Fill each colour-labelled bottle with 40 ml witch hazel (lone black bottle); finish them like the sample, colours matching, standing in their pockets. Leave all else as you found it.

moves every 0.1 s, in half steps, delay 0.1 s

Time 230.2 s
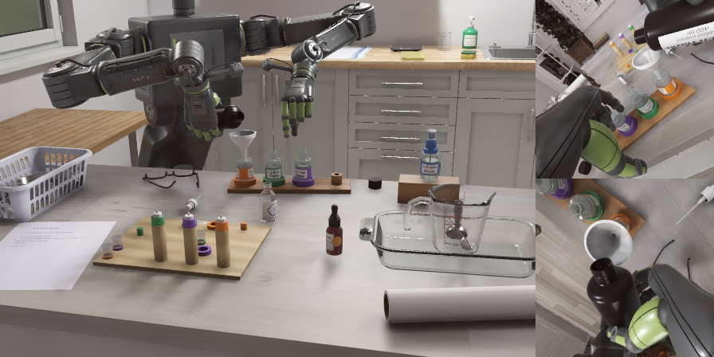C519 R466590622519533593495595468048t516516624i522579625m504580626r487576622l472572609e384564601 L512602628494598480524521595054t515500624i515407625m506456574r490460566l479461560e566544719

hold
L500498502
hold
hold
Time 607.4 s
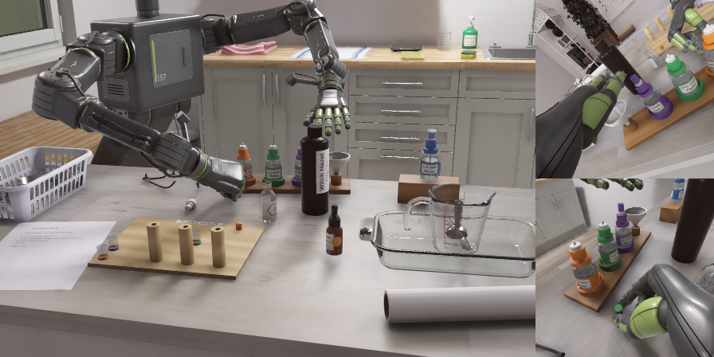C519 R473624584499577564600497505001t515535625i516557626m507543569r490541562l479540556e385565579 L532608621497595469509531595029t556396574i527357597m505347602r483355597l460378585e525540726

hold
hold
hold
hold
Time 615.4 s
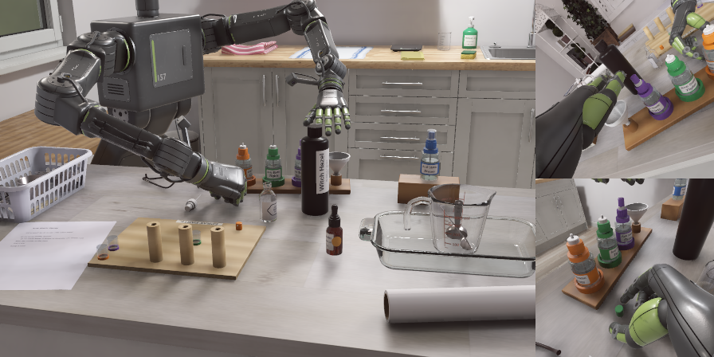C519 R473626584499577564600497505018t515522625i515567626m506543574r490540566l479539560e386568579 L532608621497595469509531595029t556396574i527357597m505347602r483355597l460378585e525540726

Rt499503500
Rt499503500
hold
hold
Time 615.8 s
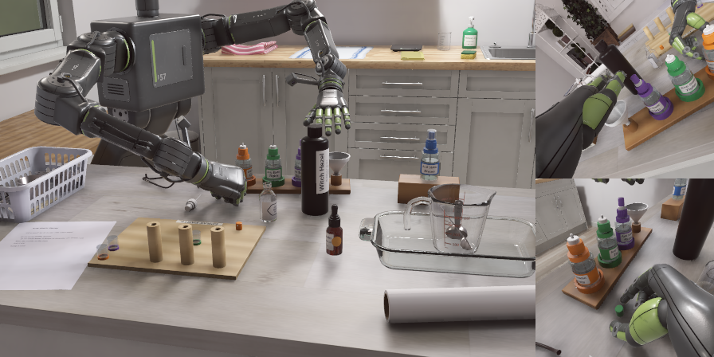C519 R473626584499577564600497505016t515524625i515567626m506543574r490540566l479539560e386568579 L532608621497595469509531595029t556396574i527357597m505347602r483355597l460378585e525540726

hold
Rt499501499
hold
hold
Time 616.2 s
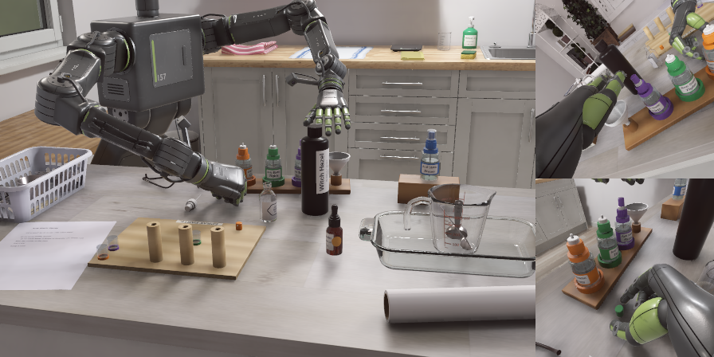C519 R473626584499577564600497505015t515525625i515567626m506543574r490540566l479539560e386568579 L532608621497595469509531595029t556396574i527357597m505347602r483355597l460378585e525540726

Rt499500500
hold
hold
hold
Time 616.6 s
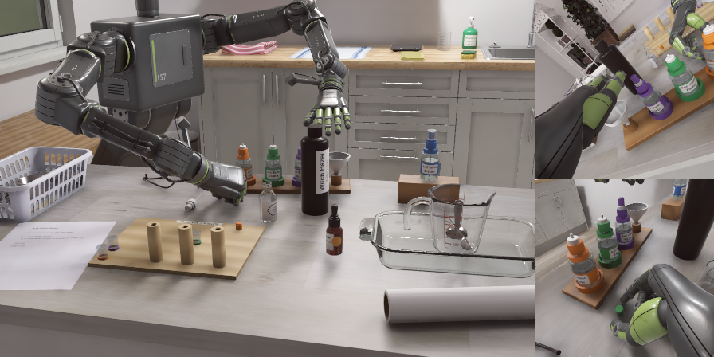C519 R473626584499577564600497505014t515526624i515567626m506543574r490540566l479539560e386568579 L532608621497595469509531595029t556396574i527357597m505347602r483355597l460378585e525540726

Rt499500500
hold
Rt499499500
hold
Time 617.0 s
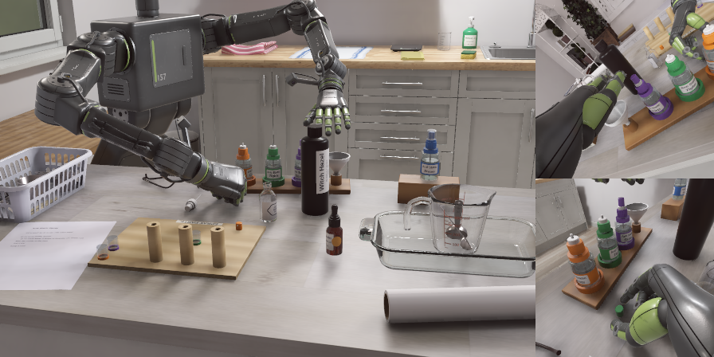C519 R473626584499577564600497505014t515526624i515567626m506543574r490540566l479539560e386568579 L532608621497595469509531595029t556396574i527357597m505347602r483355597l460378585e525540726

hold
hold
hold
hold
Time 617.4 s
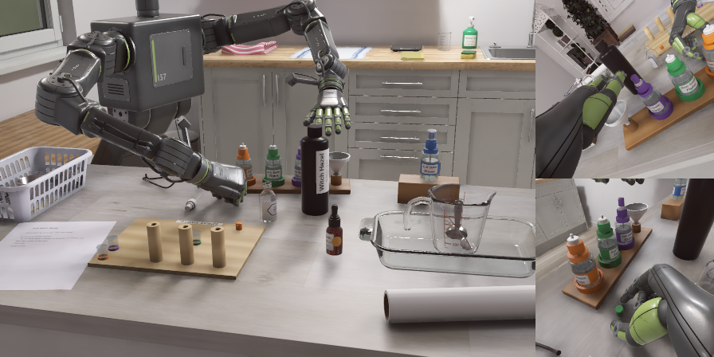C519 R473626584499577564600497505014t515526624i515567626m506543574r490540566l479539560e386568579 L532608621497595469509531595029t556396574i527357597m505347602r483355597l460378585e525540726

Rt499499501
Rt499498501
hold
hold
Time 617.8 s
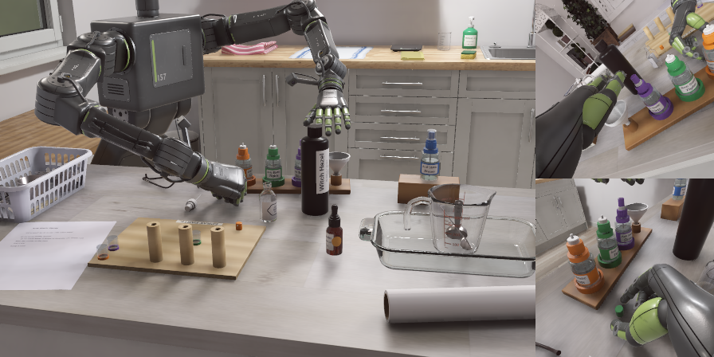C519 R473626584499577564600497505014t515526625i515567626m506543574r490540566l479539560e386568579 L532608621497595469509531595029t556396574i527357597m505347602r483355597l460378585e525540726

hold
hold
R499496504500498500500
R499486504
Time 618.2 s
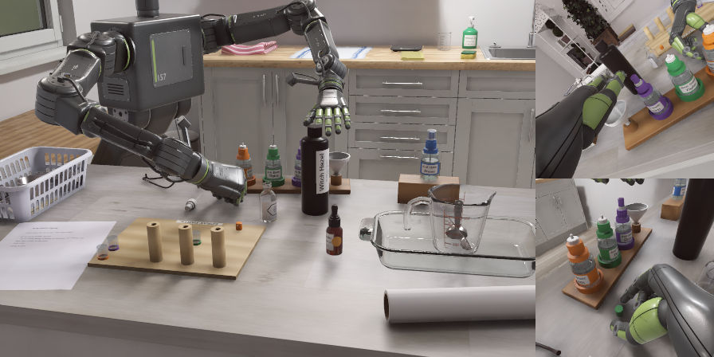C519 R473626584499577564600497505014t515525625i515567626m506543574r490540566l479539560e386568579 L532608621497595469509531595029t556396574i527357597m505347602r483355597l460378585e525540726

R500472502498500498500t499498500
R500458504492500499500t500502500
R501454506486496498500
R499466510469492496500t501503500
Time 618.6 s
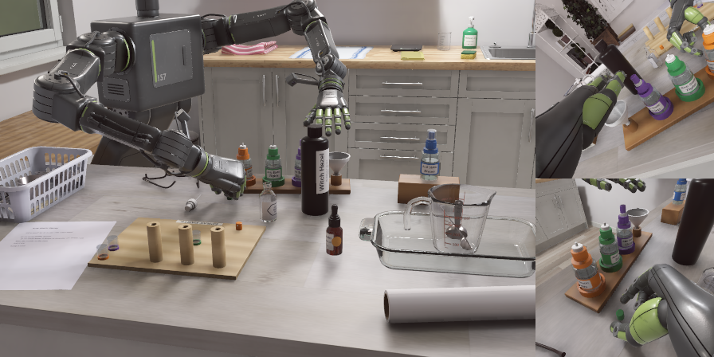C519 R473621584498578562600497506016t514524625i515567626m506543574r490540566l479539560e384566579 L532608621497595469509531595029t556396574i527357597m505347602r483355597l460378585e525540726

R499482510453490496500
R499490512447490494500
R499494512447490494500
R498496514449490494500e490470499
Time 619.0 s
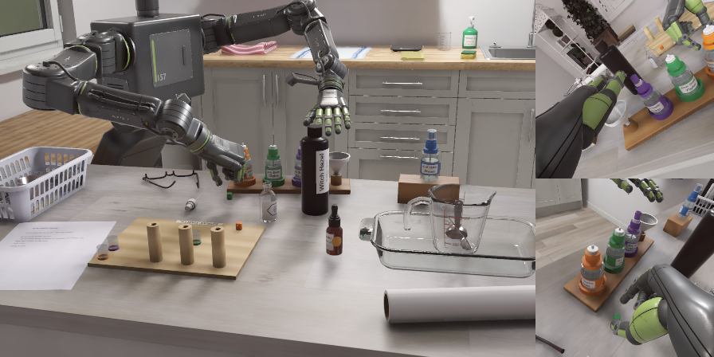C519 R473618585497591541599497513013t515526625i515567626m506543574r490540566l479539560e379560579 L532608621497595469509531595029t556396574i527357597m505347602r483355597l460378585e525540726

R499496512455490495500
R499498508467492496500
R499498506480496498500
R499498504490498499500
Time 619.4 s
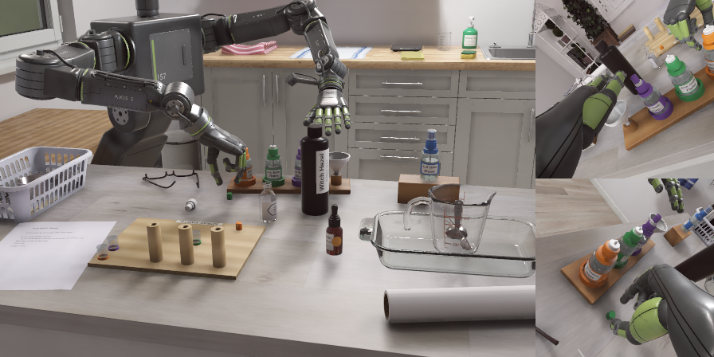C519 R473617586499600504598500521013t515527625i515567626m506543574r490540566l479539560e377555579 L532608621497595469509531595029t556396574i527357597m505347602r483355597l460378585e525540725

hold
hold
hold
hold
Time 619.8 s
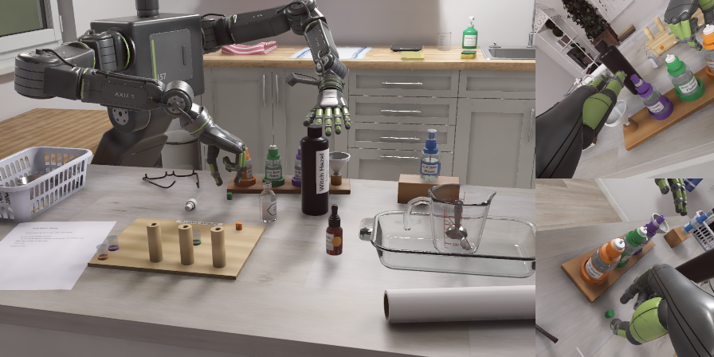C519 R473618586500600500598500522013t515527625i515567626m506543574r490540566l479539560e377554579 L532608621497595469509531595029t556396574i527357597m505347602r483355597l460378585e525540725

hold
hold
hold
hold
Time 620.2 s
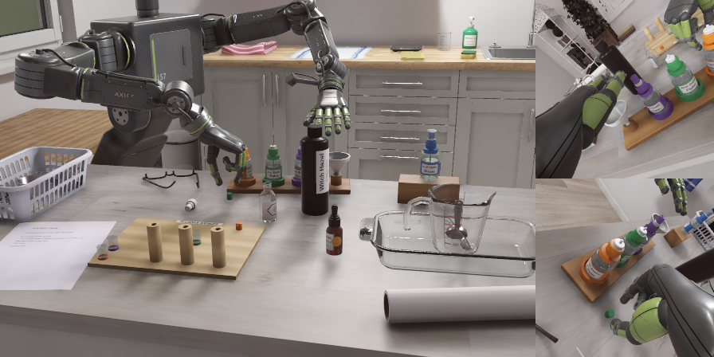C519 R473618586500600500598500522013t515527625i515567626m506543574r490540566l479539560e377554579 L532608621497595469509531595029t556396574i527357597m505347602r483355597l460378585e525540725

hold
hold
hold
R500498502t500502500i500499500
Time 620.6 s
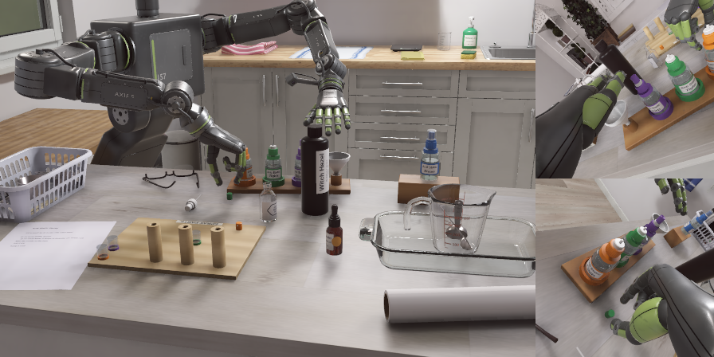C519 R473618586500600500598500522013t515527625i515567626m506543574r490540566l479539560e377554579 L532608621497595469509531595029t556396574i527357597m505347602r483355597l460378585e525540725

R500506502
R500516502
R500524502
R502528504502500498500
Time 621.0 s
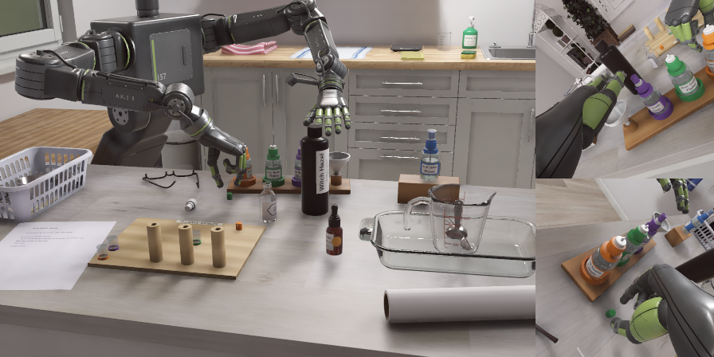C519 R473619586500600500598500522011t515528625i515566626m506543574r490540566l479539560e377555579 L532608621497595469509531595029t556396574i527357597m505347602r483355597l460378585e525540725

R502524504
R499518504500500500500
R498508502
hold
